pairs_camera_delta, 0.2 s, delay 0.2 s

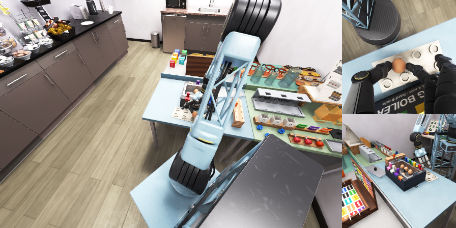R 189 -10 969, -24 79 57, -78 -51 37, 33, tips 0 -29 176, 30 99 174, 0 27 178, -30 103 173. Camera 1583, 0 -64 -77

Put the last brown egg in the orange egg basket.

position x=+62 y=-73 z=-50 rotation rx=-0.3 ry=-10.8 rz=-12.9 grip=-16 thumb thumb_x=+0 thumb_y=+8 thumb_z=-2 index index_x=+0 index_y=-4 index_z=+2 middle middle_x=+0 middle_y=-11 middle_z=-3 ring ring_x=+0 ring_y=-8 ring_z=+3
